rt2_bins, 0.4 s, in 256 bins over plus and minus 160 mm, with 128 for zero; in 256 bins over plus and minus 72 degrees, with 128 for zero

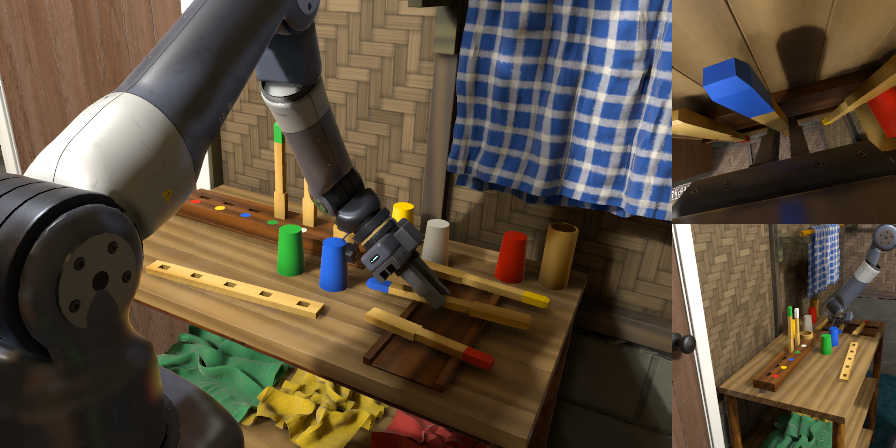R 569 -126 35, 6 -78 -63, 100 8 -1, 16. Base. Camera -135 -358 466, 79 46 -40, 51 -86 2

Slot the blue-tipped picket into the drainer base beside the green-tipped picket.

0 98 151 167 138 120 119 237 128 128 128
